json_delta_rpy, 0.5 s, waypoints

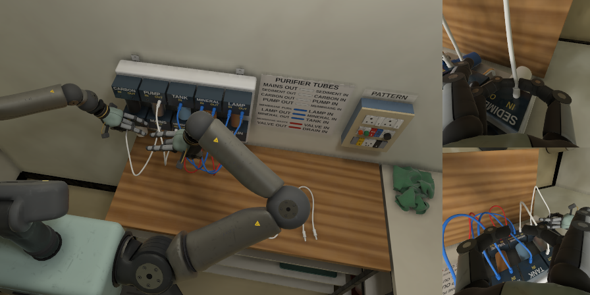R 446 -199 402, 15 38 -91, 0 92 38, 18, tips 0 -18 129, 23 100 132, 0 17 130, -23 102 129. L 643 75 211, 18 -43 -88, 7 90 -43, 1, tips 0 11 127, 23 -78 145, 0 -7 129, -23 -77 145. Base. Camera -132 -415 1329, 56 8 -83, 16 -99 2

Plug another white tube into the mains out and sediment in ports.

{"right": {"position": {"x": 4.3, "y": -0.3, "z": -1.7}, "rotation": {"roll": 0.0, "pitch": 0.2, "yaw": 0.0}, "thumb": {"thumb_x": 0.0, "thumb_y": -0.3, "thumb_z": 0.1}, "index": {"index_x": 0.0, "index_y": 3.4, "index_z": -3.4}, "middle": {"middle_x": 0.0, "middle_y": 0.1, "middle_z": -0.1}, "ring": {"ring_x": 0.0, "ring_y": 0.1, "ring_z": -0.1}}, "left": {"position": {"x": 2.5, "y": 0.9, "z": 4.3}, "rotation": {"roll": -0.3, "pitch": -0.9, "yaw": 0.2}, "grip": 0.00, "thumb": {"thumb_x": 0.0, "thumb_y": -18.4, "thumb_z": -12.8}, "index": {"index_x": 0.0, "index_y": 0.1, "index_z": 0.1}, "middle": {"middle_x": 0.0, "middle_y": 30.0, "middle_z": -24.5}, "ring": {"ring_x": 0.0, "ring_y": -0.1, "ring_z": -0.1}}, "base": {"forward": 0.1, "left": 0.0, "turn_left": 0.0}}
